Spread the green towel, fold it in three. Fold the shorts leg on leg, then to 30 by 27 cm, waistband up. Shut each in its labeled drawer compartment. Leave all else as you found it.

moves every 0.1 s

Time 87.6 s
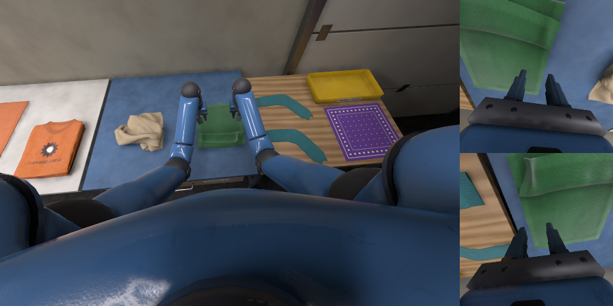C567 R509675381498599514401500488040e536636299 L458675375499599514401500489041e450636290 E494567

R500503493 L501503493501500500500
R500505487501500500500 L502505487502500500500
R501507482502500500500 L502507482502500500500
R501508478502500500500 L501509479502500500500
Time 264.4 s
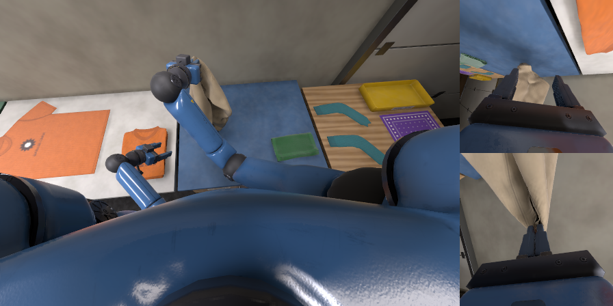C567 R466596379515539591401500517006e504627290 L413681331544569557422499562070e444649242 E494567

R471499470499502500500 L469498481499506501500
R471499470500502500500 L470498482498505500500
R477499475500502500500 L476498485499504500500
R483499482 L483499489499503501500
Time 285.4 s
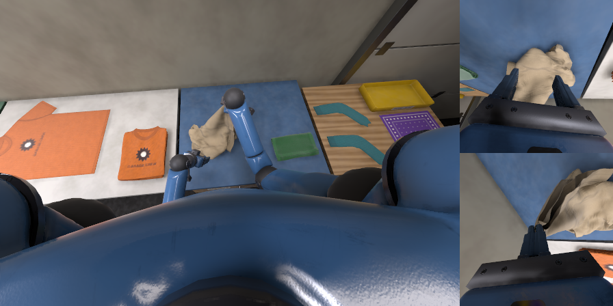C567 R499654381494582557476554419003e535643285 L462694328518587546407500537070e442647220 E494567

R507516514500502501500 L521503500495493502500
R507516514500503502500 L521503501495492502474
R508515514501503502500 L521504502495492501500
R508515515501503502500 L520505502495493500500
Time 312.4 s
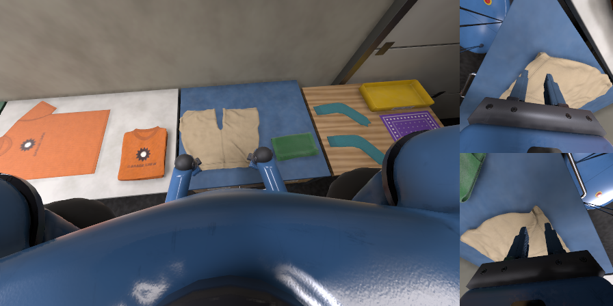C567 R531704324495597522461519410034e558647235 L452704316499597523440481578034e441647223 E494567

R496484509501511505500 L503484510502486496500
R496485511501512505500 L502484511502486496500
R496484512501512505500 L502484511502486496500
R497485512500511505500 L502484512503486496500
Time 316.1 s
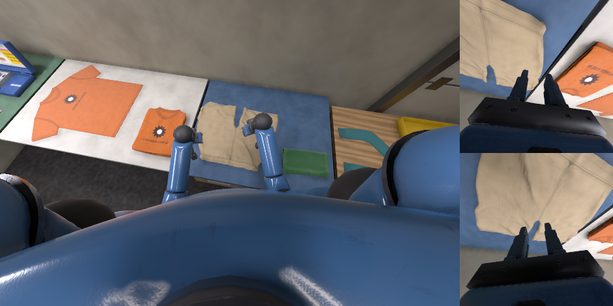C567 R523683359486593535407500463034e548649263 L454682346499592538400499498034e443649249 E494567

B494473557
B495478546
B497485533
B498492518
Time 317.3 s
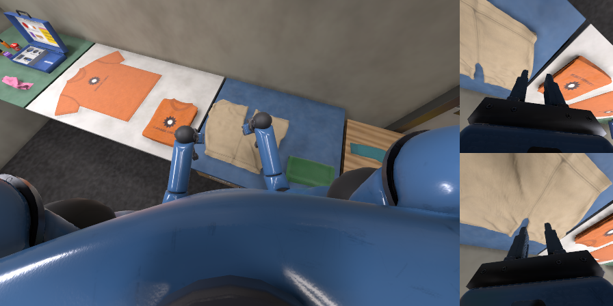C567 R523682361487593536406500467034e549649265 L456682345499593538400499499036e445649247 E494567

R502497524500511500540 L527500490498504500500
R503497531500514500540 L534500487498505500500
R504496535500515500536 L536500486498506500500
R505495536500515500500 L536500487498507499500
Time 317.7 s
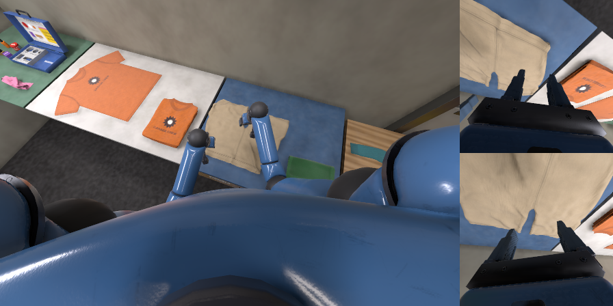C567 R524681375495593537401500487087e546647276 L471682340502594535400499507046e445649246 E494567

R505495536500515500500 L535499488498507499500
R505495537499515500500 L534499488498507500500
R505494538499514500500 L533498489497508500500
R506493539499514500500 L533496490496509500500
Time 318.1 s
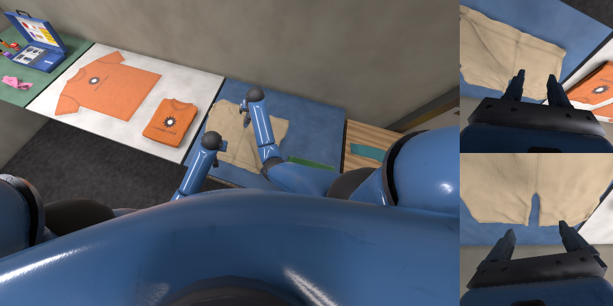C567 R526679392503593536400500510088e543641293 L487682335506595531402500519046e447649248 E494567

R506494540499515500500 L533494491496509501500
R506494540499515501500 L531493492496509501500
R506494533499512501500 L524494494497507500500
R504495523500508500500 L517495496498505500500
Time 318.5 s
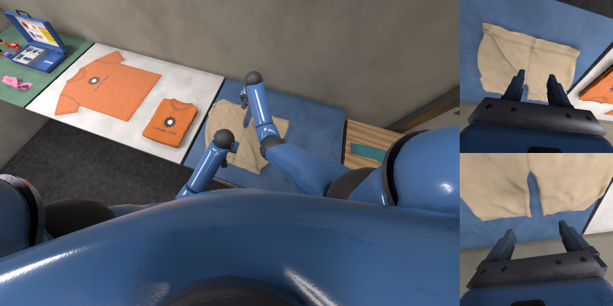C567 R529677408510594532405500530088e540630309 L499679331508596525405500530046e451648253 E494567

R502497512 L508497497
R500498503500501500500
hold
hold
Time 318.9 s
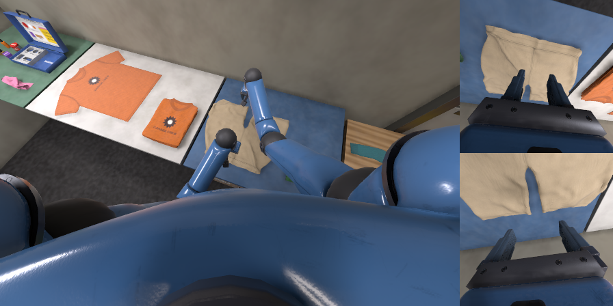C567 R529676410511594532405500532088e539627313 L500679331508597525405500532046e452648255 E494567

L500500500
hold
R500501500
hold
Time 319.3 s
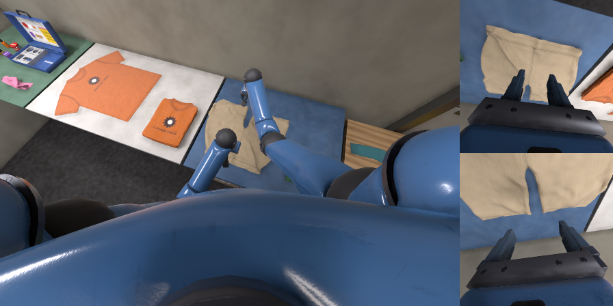C567 R529676410511594532405500532088e539627313 L500679331508597525405500532046e452648254 E494567

R499500499 L499500500
hold
hold
hold
R500501500 L500501500
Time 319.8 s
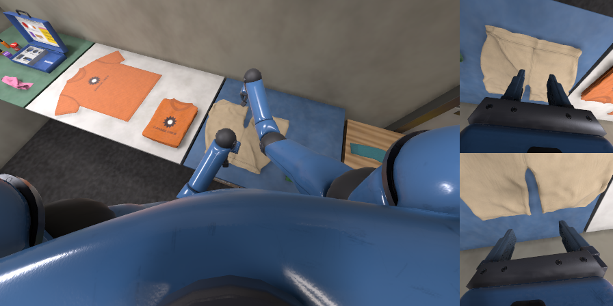C567 R529677410511594532405500532088e539627313 L500679331508597525405500532046e452648255 E494567

R500505500e500506500 L500505500e500506501
R500512500e500514500 L500512500e500513501
R500518500e500519500 L500518500e500519501
R500523500e500521500 L500522500e500520500
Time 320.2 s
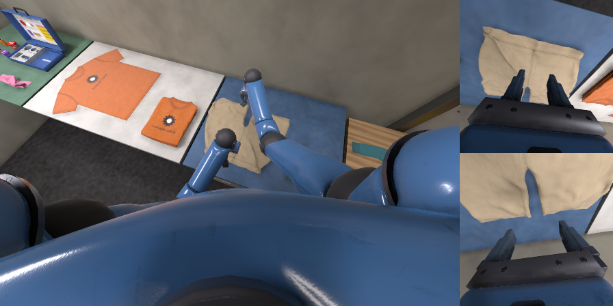C567 R529677410511594532405500532088e539629313 L500679332508597525405500532046e452649255 E494567

R500526500e500521499 L500526500e499521499
R500523500e500521500 L500523500e500520500
R500520500e500521500 L500521499e500520500
R500519500e500521500 L500520499e500520500
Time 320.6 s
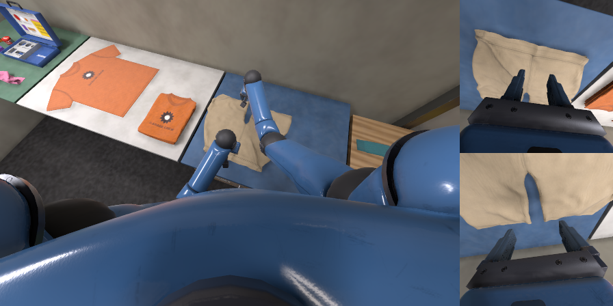C567 R529678410511594532405500532088e539627313 L500681331508597525405500532046e452648254 E494567

R500520500e500521500 L500520500e500520501
R500519500e500521500 L500519500e501520501
R500520500e500521500 L500520500e500520500
R500520500e500521500 L500520500e500520500
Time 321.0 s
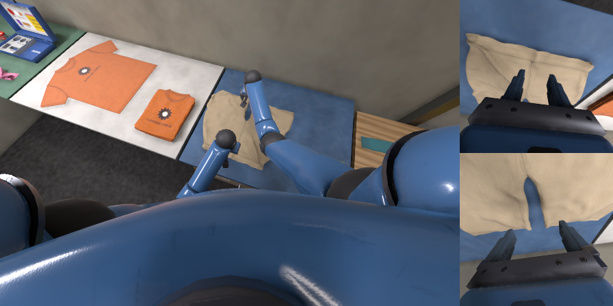C567 R529678410511594532405500532088e539627313 L500681332508597525405500532046e452648254 E494567

R500520500e500521500 L500520500e500520500
R500519500e500521500 L500519500e500520501
R500519500e500521500 L500519499e500520501
R500516500e500521500 L500517499e501520501
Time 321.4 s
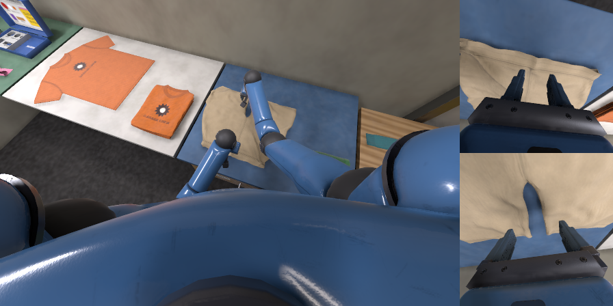C567 R529678410511594532405500532088e539627313 L500680331508597525405500532046e452648254 E494567

R500511500e500518500 L500511500e501517502
L500504500
hold
R500500499
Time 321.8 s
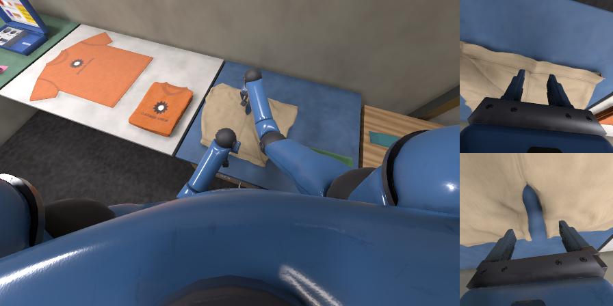C567 R529676410510594532405500532088e539627313 L500678331508596525405500532046e452648254 E494567

hold
hold
R501503503 L502502501
R503505506 L504504501499501500500
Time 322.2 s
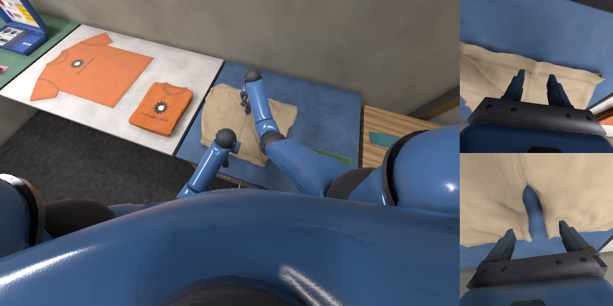C567 R529677410511594532405500532088e539627314 L500679331508597525405500532046e452648255 E494567

R504507509 L505506501
R504510510499500500500 L506509501499500500500
R504512509 L505510502
R503512508 L504510502499500500500
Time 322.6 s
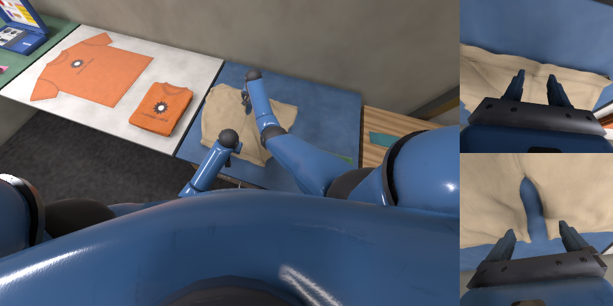C567 R531681415511594531405500532088e539623318 L502683332508597523405500532046e453648256 E494567

R502513506499499500500 L503511501499500500500
R502514504 L502512501499500500500
R501512502499500500500 L502511501499500500500
R500509501 L501508501499500500500
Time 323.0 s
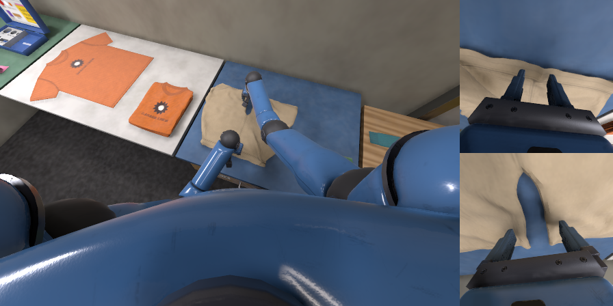C567 R532687417511595530405501531088e539619321 L504688333508597522405500532046e454648256 E494567

hold
L500501500
hold
hold
hold
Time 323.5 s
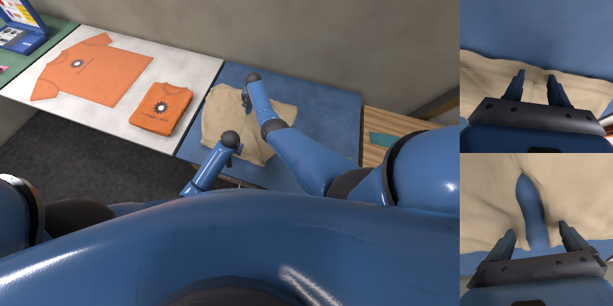C567 R532688417510595530405501531088e539619322 L504689333508597521405501532046e454648257 E494567

hold
R500501500 L499500500
L496501501
R500500500 L495501502
R500501500 L498501501
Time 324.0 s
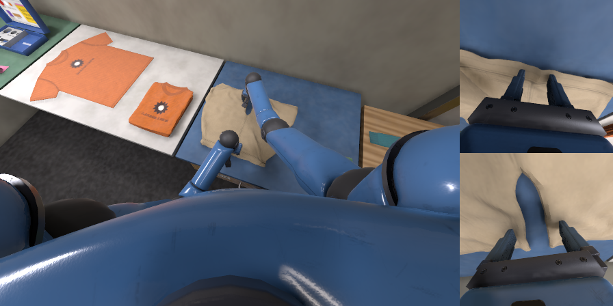C567 R532689417511595530405501531088e539619322 L502689334508597521405501532046e454648256 E494567

L500501500
L500501500
R500500501 L500501500
R500501501 L500501500
